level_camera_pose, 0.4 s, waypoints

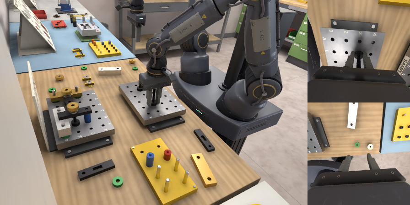R -62 367 1078, 1 100 0, -47 0 88, 50. L 37 477 687, 0 100 0, -89 0 -46, 26. Base. Camera 540, 5 57 82, 100 -8 0
R485592520501600500453500588050 L509619422500600500411500454026 B500500500

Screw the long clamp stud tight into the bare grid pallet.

L509619422500600500404500472000
